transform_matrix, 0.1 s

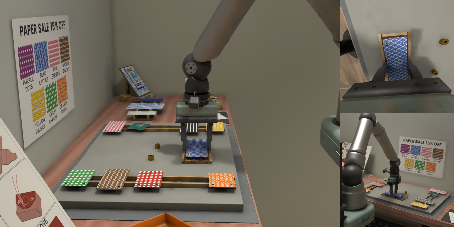R 491 6 43, 0 -2 -100, 100 0 0, 55. Base. Camera 490 1142 422, 6 -97 -24, -100 -6 -1
matrix: -0.005 1.000 -0.001 0.491 1.000 0.005 -0.016 0.006 -0.016 -0.001 -1.000 0.043; gripper: 0.055
base: 0.000 0.000 0.000

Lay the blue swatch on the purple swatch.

matrix: -0.005 1.000 -0.001 0.491 1.000 0.005 -0.015 0.006 -0.015 -0.001 -1.000 0.043; gripper: 0.062
